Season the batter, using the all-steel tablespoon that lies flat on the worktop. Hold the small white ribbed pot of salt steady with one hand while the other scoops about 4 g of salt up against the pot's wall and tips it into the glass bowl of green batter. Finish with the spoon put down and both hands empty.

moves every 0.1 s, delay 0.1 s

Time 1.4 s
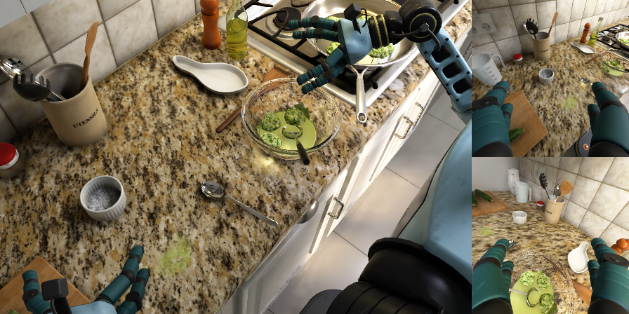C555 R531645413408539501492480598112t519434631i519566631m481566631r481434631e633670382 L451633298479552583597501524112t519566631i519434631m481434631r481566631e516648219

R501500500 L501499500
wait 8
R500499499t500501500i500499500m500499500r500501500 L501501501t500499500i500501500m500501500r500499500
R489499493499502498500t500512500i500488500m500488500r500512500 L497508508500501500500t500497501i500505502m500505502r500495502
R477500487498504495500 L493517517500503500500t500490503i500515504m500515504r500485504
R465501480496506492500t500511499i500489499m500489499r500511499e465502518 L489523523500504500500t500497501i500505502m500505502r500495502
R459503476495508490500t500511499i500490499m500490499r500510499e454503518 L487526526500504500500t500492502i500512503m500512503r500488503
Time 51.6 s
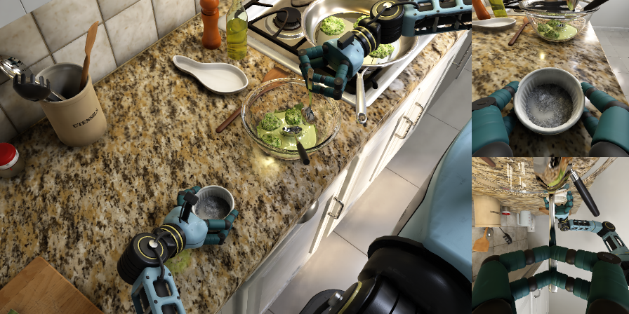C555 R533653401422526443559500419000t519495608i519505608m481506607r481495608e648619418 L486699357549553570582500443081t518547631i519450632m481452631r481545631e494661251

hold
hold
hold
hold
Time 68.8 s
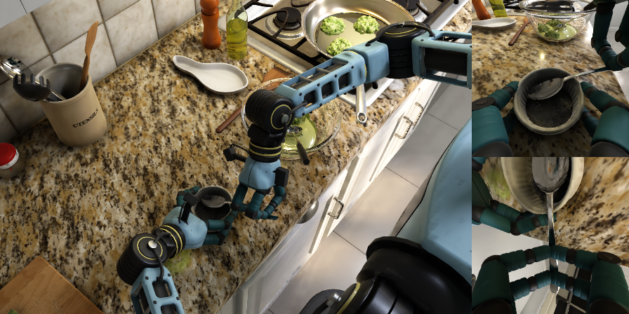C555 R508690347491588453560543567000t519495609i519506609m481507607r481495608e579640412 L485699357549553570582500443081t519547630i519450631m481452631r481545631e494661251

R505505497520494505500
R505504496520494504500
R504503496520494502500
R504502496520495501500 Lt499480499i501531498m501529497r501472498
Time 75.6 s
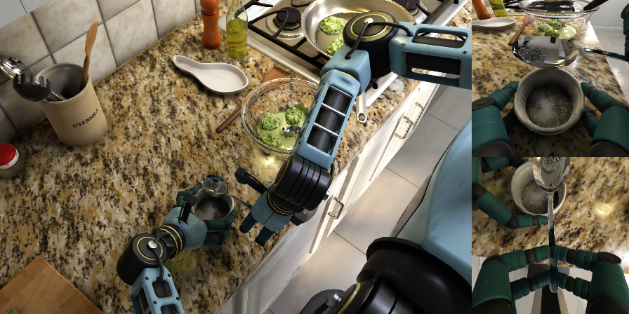C555 R509687348476595520561499579000t519495609i519506609m481506608r481495608e560628402 L485699356549553570582500443081t518547630i519450631m481452631r481545631e494661251

R496485507496521506500
R496486508497523504500
R496487509498524504500
R496487509498524503500
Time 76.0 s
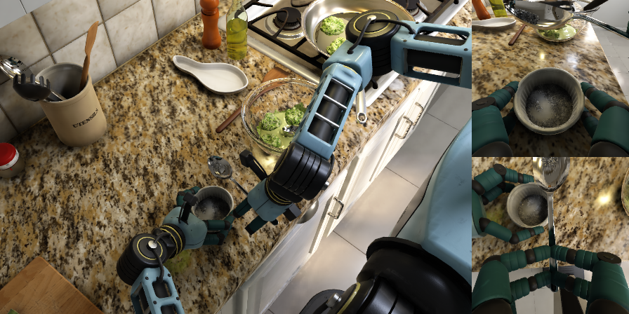C555 R508683350476595522577504563000t519495609i519506609m481506608r481495608e561628403 L485699356549553570582500443081t518547630i519450631m481452631r481545631e494661251

R496487509498524503500
R496487510498524503500
R496488511498524503500
R496489513499524503500e497494499
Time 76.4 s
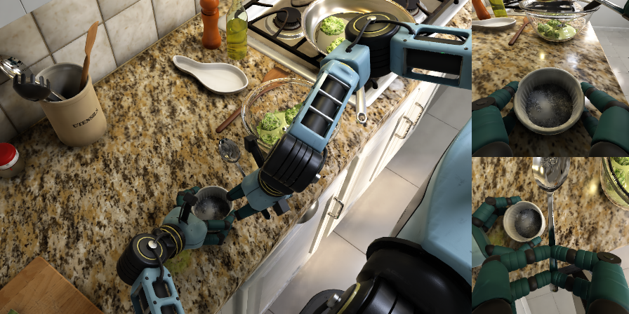C555 R506679354480595526593509537000t519495609i519506609m481506608r481495608e560628402 L485699356549553570582500443081t518547630i519450631m481452631r481545631e494661251

R497490514499524502500e496488500
R498491515499524501500e496483502
R498493517499524501500e496482502
R498494518500525501500e497481503
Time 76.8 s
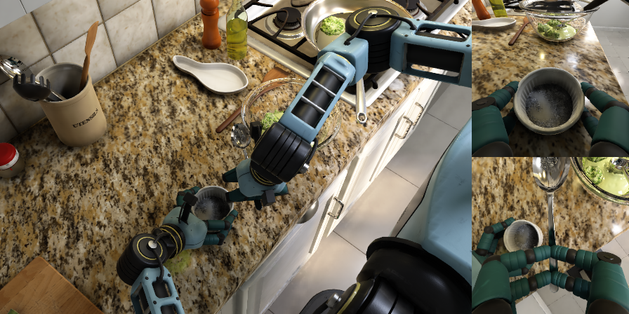C555 R505677358486595529599510514000t519495609i519506609m481506608r481495608e559624402 L485699356549553570582500443081t518547630i519450631m481452631r481545631e494660251

R498495519500525501500e498483503
R499495520499525500500e499486503
R499495520499524500500e500486504
R499495520499524500500e500485504
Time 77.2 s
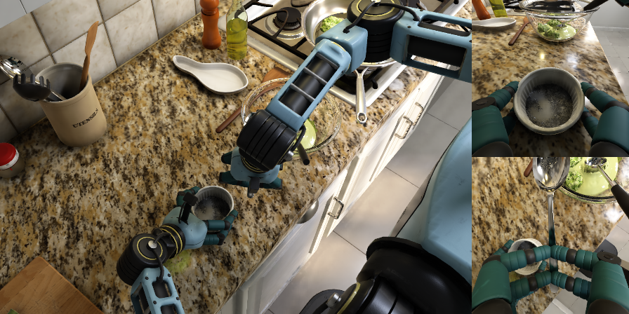C555 R504675365494595531598511485000t519495609i519506609m481506608r481495608e559619404 L485699357549553570582500443081t518547630i519450631m481452631r481545631e494660251

R500495520499524500500
R500494519498524501500
R502494519497523502500
R504493519495522503500
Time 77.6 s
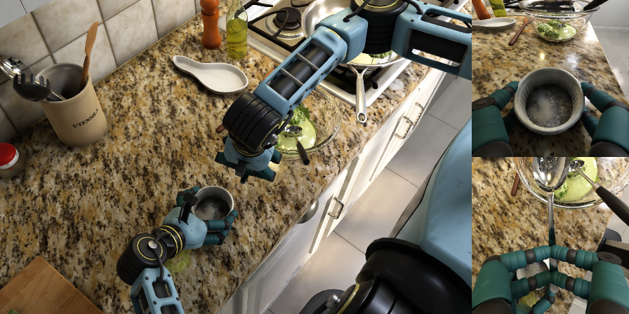C555 R504673371502596529591511459000t519495609i519506609m481506608r481495608e560617406 L485699356549553570582500443081t518547630i519450631m481452631r481545631e494661251

R507492520493521505500
R509491519491519506500m500490492
R512491518489517508500
R513490517487515510500
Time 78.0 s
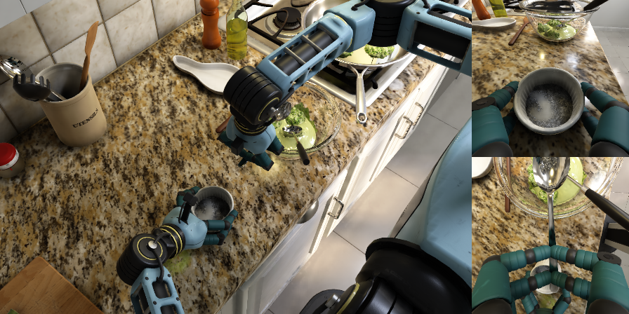C555 R507671377500598518577512437000t519495609i519506609m481506608r481495608e567617412 L485699356549553570582500443081t518547630i519450631m481452631r481545631e494661250

R514489516486513512500
R514488515485511513500
R513488514484509515500
R512488513483507516500e551513522
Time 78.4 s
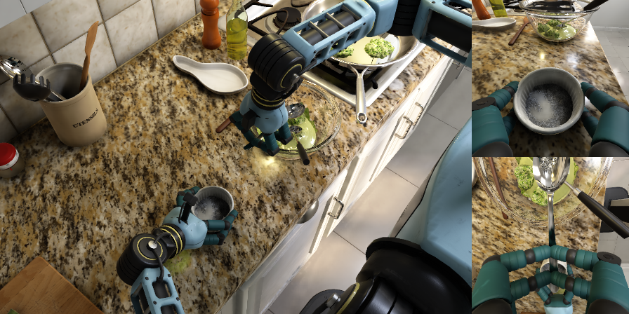C555 R510667382485599502567511426000t519495609i519506609m481506608r481495608e580620421 L485699356549553570582500443081t518547630i519450631m481452631r481545631e494661250

R512488512483505517500e553516518
R513487512483504517500e555513515
R513488512484503517500
R514488512484502517500
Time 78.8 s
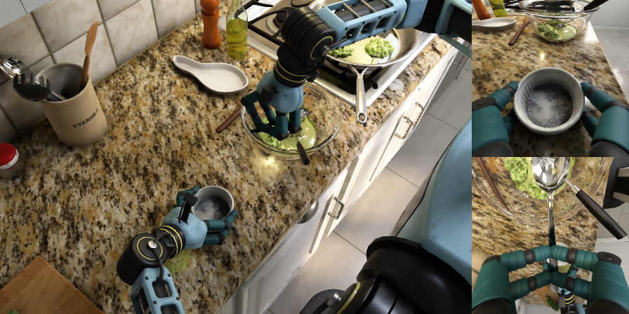C555 R513663385468594487561510422000t519495609i519506609m481506608r481495608e598624426 L485699357549553570582500443081t518547630i519450631m481452631r481545631e494660251

R515489513484502518500
R516489513483501518500
R517490514484501518500
R517491514484500519500
